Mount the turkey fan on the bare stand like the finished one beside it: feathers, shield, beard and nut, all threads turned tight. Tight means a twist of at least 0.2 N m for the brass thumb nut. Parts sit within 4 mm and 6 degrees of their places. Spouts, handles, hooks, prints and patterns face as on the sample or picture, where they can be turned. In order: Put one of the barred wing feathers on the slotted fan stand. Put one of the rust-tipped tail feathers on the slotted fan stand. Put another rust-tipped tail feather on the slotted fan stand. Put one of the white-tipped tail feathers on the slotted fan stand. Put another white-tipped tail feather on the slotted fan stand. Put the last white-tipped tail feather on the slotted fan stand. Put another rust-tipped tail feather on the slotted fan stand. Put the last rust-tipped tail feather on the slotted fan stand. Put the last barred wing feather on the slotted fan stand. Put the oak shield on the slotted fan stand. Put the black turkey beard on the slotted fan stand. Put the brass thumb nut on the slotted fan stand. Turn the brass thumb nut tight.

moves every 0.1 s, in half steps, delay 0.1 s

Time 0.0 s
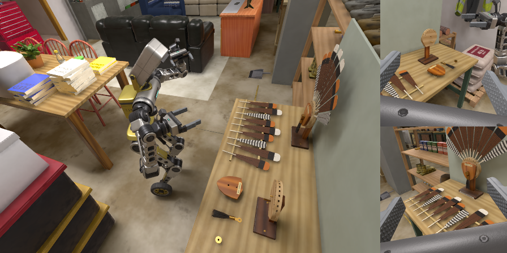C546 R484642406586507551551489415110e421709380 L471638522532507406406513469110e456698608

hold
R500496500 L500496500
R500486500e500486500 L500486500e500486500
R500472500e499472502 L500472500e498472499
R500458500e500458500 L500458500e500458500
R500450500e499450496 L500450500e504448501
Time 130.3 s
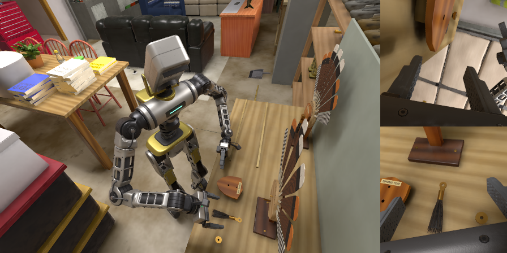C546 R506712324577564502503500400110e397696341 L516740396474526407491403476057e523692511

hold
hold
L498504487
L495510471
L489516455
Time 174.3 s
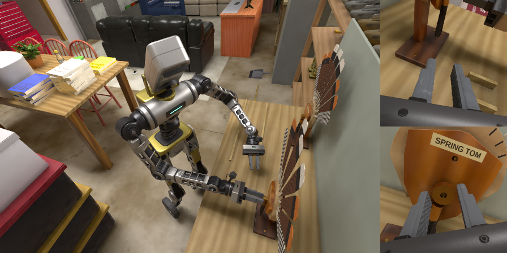C546 R553709335593500464471440425036e434712379 L557725380490534406401500510022e537693498

R498500499402500536500
R500500500402500536500
R500500500403500534500
R501500498405500535500
R500500500404500537500
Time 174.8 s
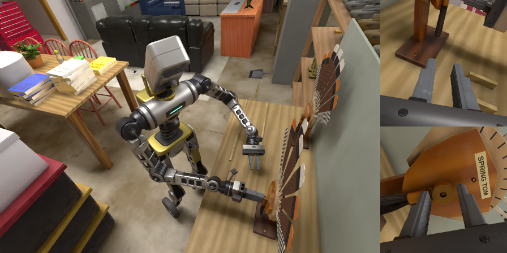C546 R553710335593500464505401514036e432712375 L557725380490534406401500510022e537693498

R500500500404500537500
R500500500404500537500
R500500500402500536500
R500500500403498534500
R500500500405500535500
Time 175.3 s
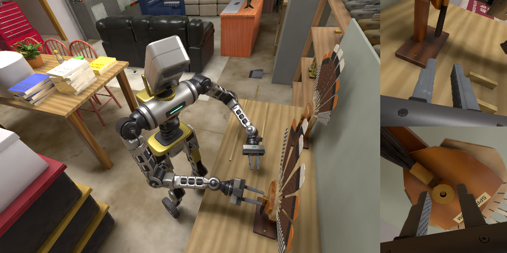C546 R553709335593500464531450581036e431710367 L557725380490534406401500510022e537693498

R500500500404500537500e497472436
R500500500404500537500
R499502497404500537500
R500500500404500537500e507468452
R502500501405500535500
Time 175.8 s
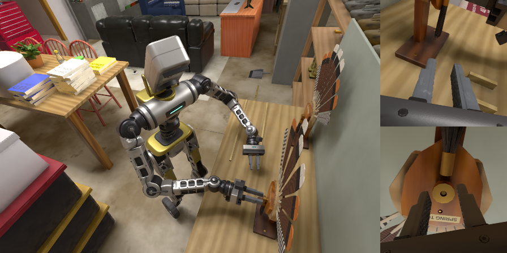C546 R553710335593500464532545584036e430703352 L557725380491534406401500510022e537693498

R500500500403500534500
R500500500402500536500e510466463
R500500500404500537500
R500500500404500537500
R500500500402500536500
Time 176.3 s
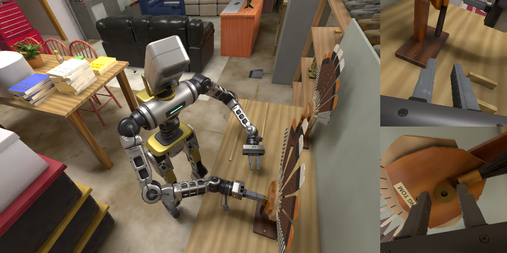C546 R553710335593500464501600503036e433693340 L557725380491534406401500510022e537693498

R502500501402500536500e519464474
R503500499402500536500
R503500499402500536500
R501500498404500537500
R502500501402500536500e523464482
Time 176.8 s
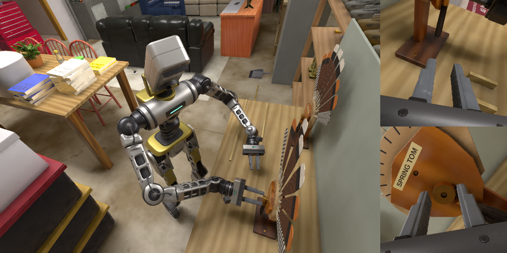C546 R553710335593500464473565429036e437686335 L557725380491534406401500510022e537693498

R502500501402500536500
R502500501402500536500
R500500500402500536500
R500500500407500535500e523466493
R500500500424500528500
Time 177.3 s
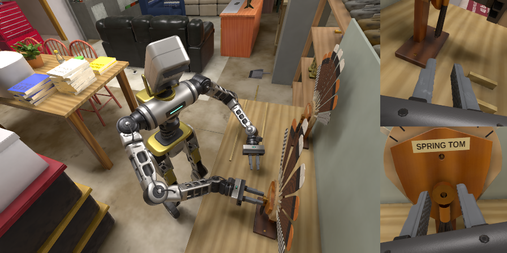C546 R553710335593500464465472410036e442677331 L557725380490534406401500510022e537693498

R500500500445500520500
R500500500471500512500
hold
hold
hold
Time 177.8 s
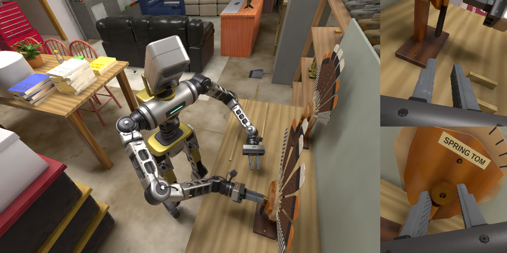C546 R553709335593500464474432431036e445672330 L557725380490534406401500510022e537693498

hold
R500500500500500500464
hold
R498500499
hold
R500500500521500492500
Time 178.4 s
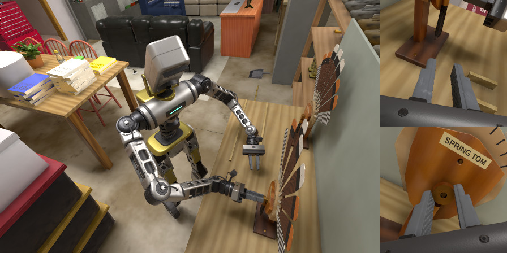C546 R554710335593500464474432431028e445672331 L557725380490534406401500510022e537693498

R500500500562500478500e489518503
R500500500588500467500
R500500500598502464500
R500500500598500464500
R500500500598500464500e481534513
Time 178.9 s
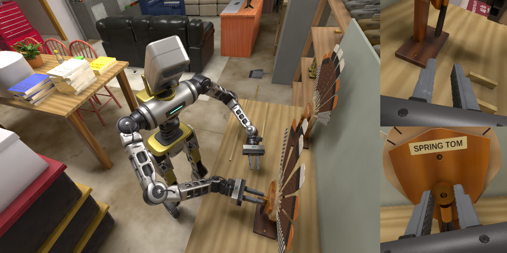C546 R554710335593500464464498407028e441678332 L557725380490534406401500510022e537693498

R500500500598502464500
R500500500598500464500
R500500500598500464500e484530516
R500500500598502464500
R500500500598500464500
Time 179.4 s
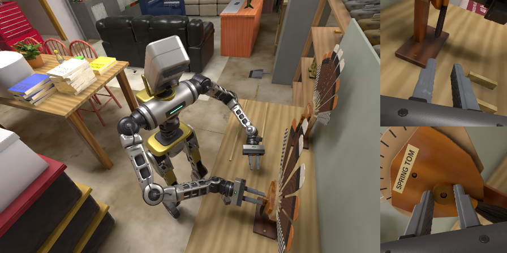C546 R554710335593500464480582447028e436687336 L557725380490534406401500510022e537693498

R499500502598500464500
R499500502598500464500e488530525
R499500502598500464500
R501498503598500464500
R500498500598500464500
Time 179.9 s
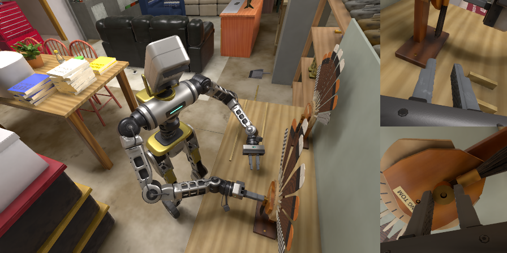C546 R554710335593500464516589543028e432698345 L557725380490534406401500510022e537693498

R500498500596502463500e493528536
R500498500598502464500
R500498500598502464500
R500498500596502463500
R500498500596502463500e500528552
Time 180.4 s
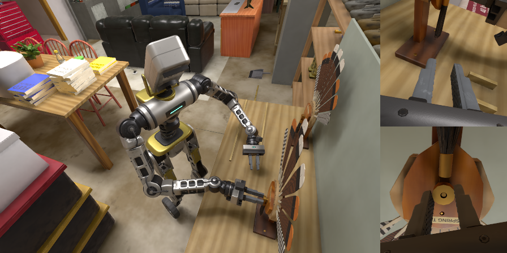C546 R554710335594501465535520592028e430704354 L557725380490534406401500510022e537693498

R500498500598502464500
R500498500598502464500
R500498500598502464500
R500498500598502464500
R500498500595502465500
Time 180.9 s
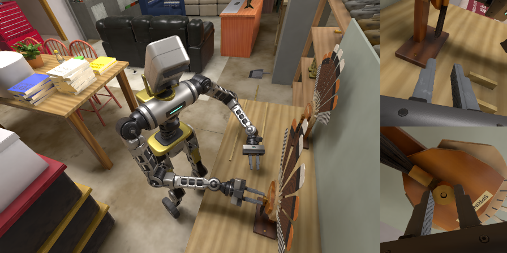C546 R554710335594500465525429566028e431710368 L557725380490534406401500510022e537693498

R500498500595502465500
R500498500598502464500
R501498498597502466500
R501500498595500465500
R501500498596500463500
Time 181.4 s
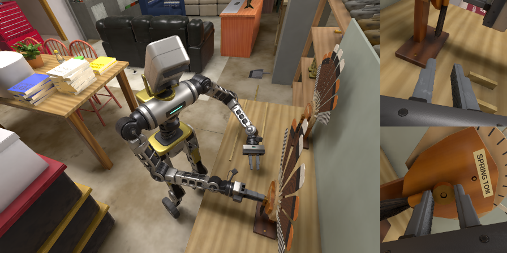C546 R554710335593500464493402480028e434712377 L557725380490534406401500510022e537693498

R501500498596500463500
R500500500584502468500e503500505
R500500500564502476500
R500500500545500483500
hold
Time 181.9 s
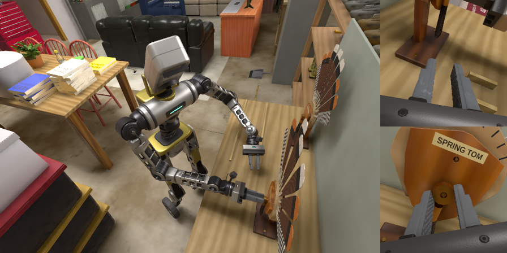C546 R554710335593500464470447421028e434712379 L557725380490534406401500510022e537693498

hold
hold
R500500500500500500510
R500500500500500500508
hold
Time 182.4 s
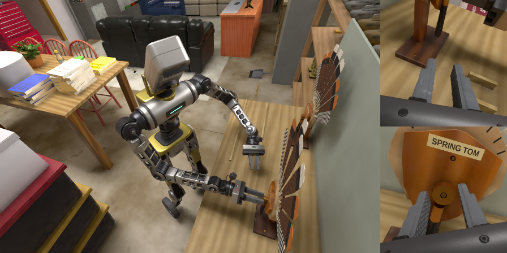C546 R554709335593500464469452418038e434712379 L557725380490534406401500510022e537693498

hold
R500502500479500508500
R497500501438500522500
R496500501412500533500e496502501
R496500499402500536500
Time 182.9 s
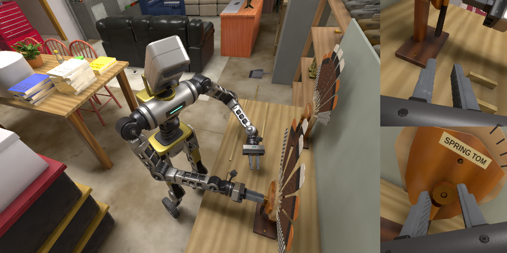C546 R553709335593500464476426437036e434712378 L557725380490534406401500510022e537693498

R500500500402500536500
R500500500402500536500
R499500502403500534500e493498477
R500498500403500534500
R500500500404500537500
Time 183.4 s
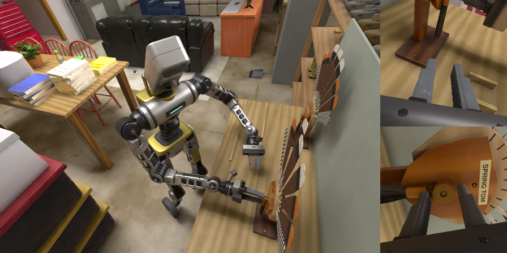C546 R553710335593500464509403523036e433712375 L557725380490534406401500510022e537693498

R500500500404500537500
R500498500405500535500
R500500500405500535500
R500500500404500537500
R500500500404500537500e497472436
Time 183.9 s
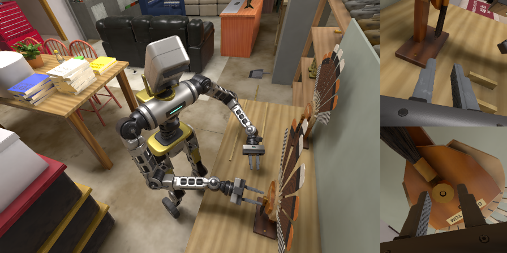C546 R553710335593500464534467588036e430710365 L557725380490534406401500510022e537693498

R500500500404500537500
R501502498404498537500
R500500500405498535500
R500500500403500534500e508470456
R500500500402500536500
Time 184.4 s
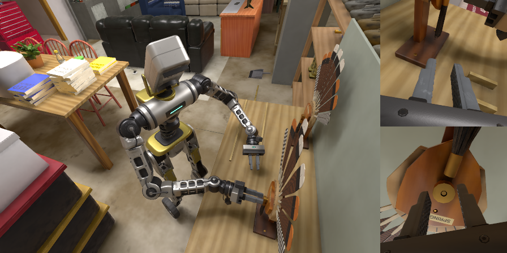C546 R553710335593500464529560574036e430702350 L557725380491534406401500510022e537693498

R501500498404500537500
R502500501404500537500
R502500501402500536500e514466469
R500500500402500536500
R500500500402500536500
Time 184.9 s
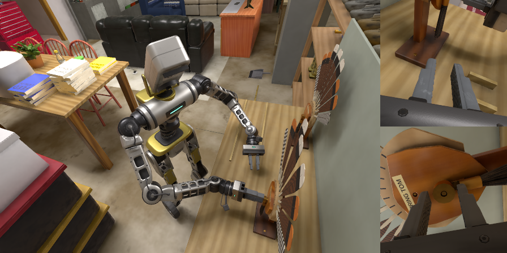C546 R553709335593500464498600494036e433693340 L557725380491534406401500510022e537693498

R502500501404500537500
R503500499404500537500e519464479
R500500500402500536500
R500500500402500536500
R502500501404500537500e521464486
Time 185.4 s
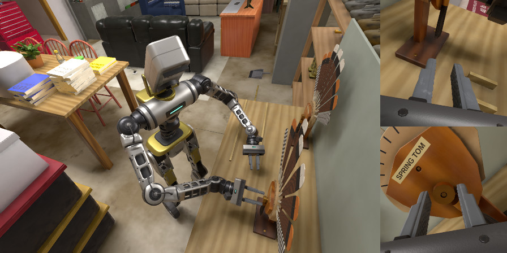C546 R553710335593500464468549419036e438684334 L557725380491534406401500510022e537693498

R502500501402500536500
R502500501402498536500
R500500500404500537500
R501500498414500532500e523466493
R500500500433500525500
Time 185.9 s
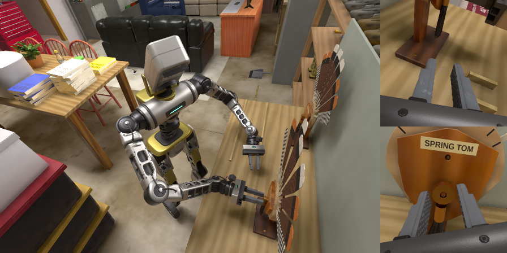C546 R554710335593500464467456416036e443675331 L557725380491534406401500510022e537693498

R500500500457500516500
hold
hold
hold
R500500500500500500464
hold
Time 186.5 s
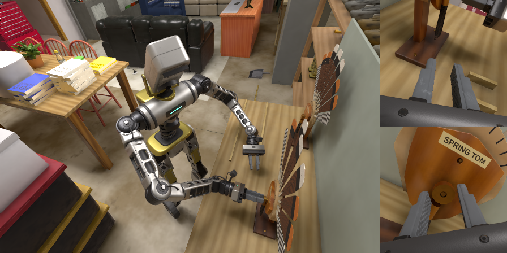C546 R554710335593500464473433431036e446671331 L557725380490534406401500510022e537693498

hold
hold
R500500500523500493500
R500500500562500478500
R500500500588500467500
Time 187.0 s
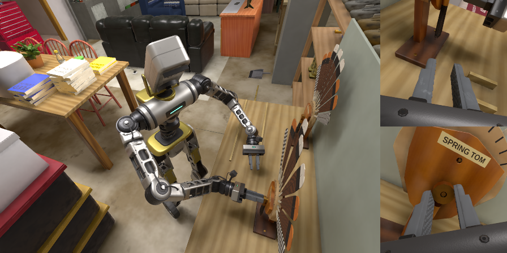C546 R554710335593500464472438426028e446672331 L557725380490534406401500510022e537693498

R500500500596500463500e481532508
R500500500598500464500
R500500500598500464500
R500500500598502464500
R500500500598502464500
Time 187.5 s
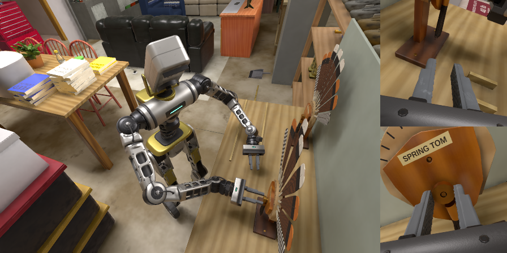C546 R554710335593500464466528410028e439681333 L557725380490534406401500510022e537693498

R500500500598500464500e485528514
R500500500598500464500
R502500501598500464500
R502498501598500464500
R500498500598500464500
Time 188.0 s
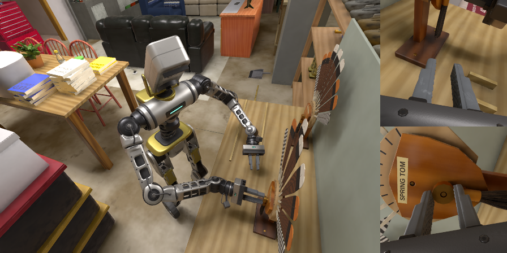C546 R554710335593500464489595472028e435690338 L557725380490534406401500510022e537693498

R500498500598500464500e488528525
R500498500598500464500
R502500501596500463500
R502500501596500463500
R500500500598500464500e495526536
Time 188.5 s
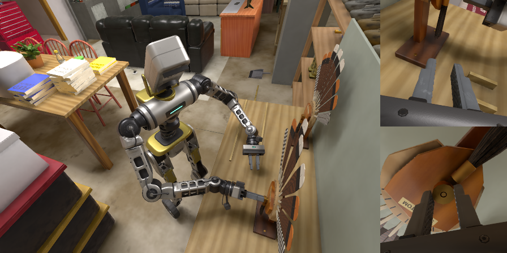C546 R554710335593500464523577559028e431699347 L557725380490534406401500510022e537693498

R500500500598500464500
R502500501597500466500
R502500501597500466500
R502500501598502464500
R502500501598502464500e506522554
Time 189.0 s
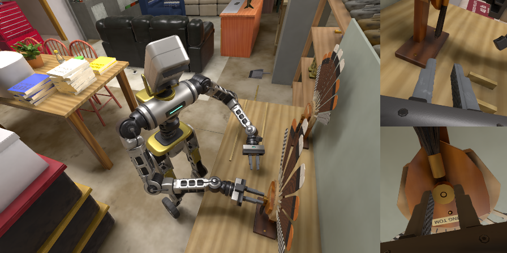C546 R554710335594500465535490593028e430707359 L557725380491534406401500510022e537693498

R500500500598500464500
R502500501597500466500
R502500501595500465500
R502500501595502465500
R502500501596502463500
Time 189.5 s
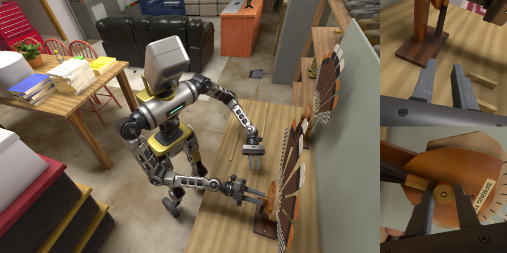C546 R554710335593500464513407535028e433711374 L557725380490534406401500510022e537693498

R502500501598500464500
R502500501595500465500
R502500501595500465500
R502500501596500463500
R500500500584500468500
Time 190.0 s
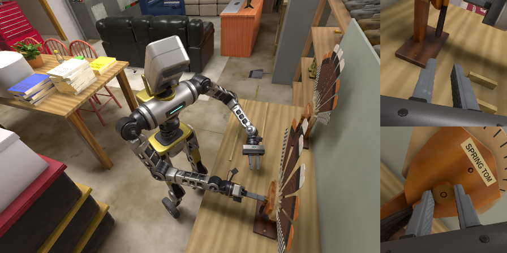C546 R554710335593500464483413455028e435712379 L557725380491534406401500510022e537693498

R500500500565500474500e500500500
R500500500543500484500
hold
R502498501507500498500
hold
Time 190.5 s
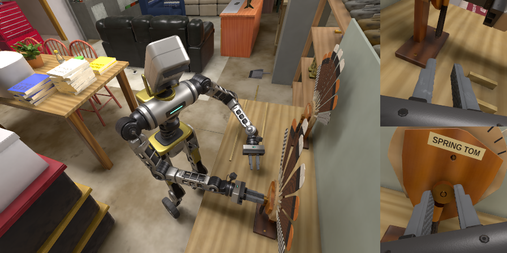C546 R554710335593501464469450419028e435712379 L557725380490534406401500510022e537693498

hold
R502498501503500497517
hold
hold
hold
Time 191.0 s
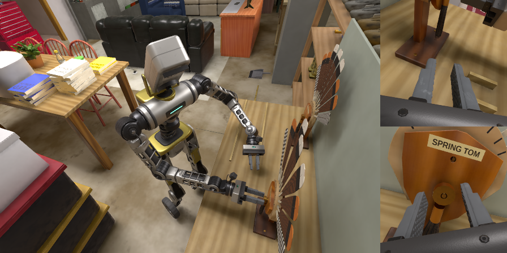C546 R554709335593500464469452418045e435712379 L557725380491534406401500510022e537693498

R490502497497500501535
R477500495495500503500
R455500490488500505500
R434500483483500507500e436514490
R420502481479500508500
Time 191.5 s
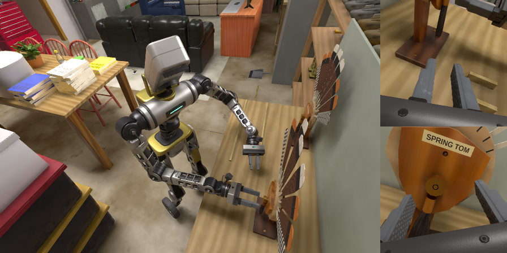C546 R547709333593500464470446422080e430713378 L557725380490534406401500510022e537693498

R416500480477500507500
R428500483481500507500
R447500487488500505500
R471500493493500502500
R489500496
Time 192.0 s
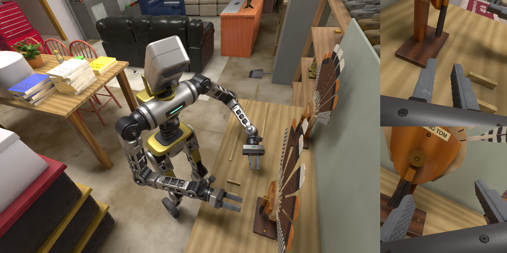C546 R528710329593500464474432431080e410715374 L557725380490534406401500510022e537693498

hold
hold
hold
hold
hold
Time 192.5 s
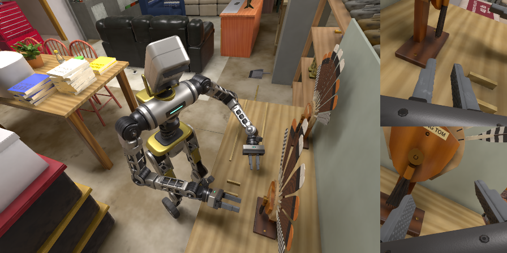C546 R528710329593500464474432432080e409714374 L557725380490534406401500510022e537693498

hold
hold
hold
hold
hold
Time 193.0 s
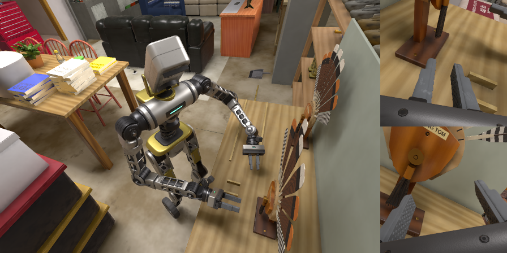C546 R528710329593500464474432432080e409714374 L557725380490534406401500510022e537693498

done
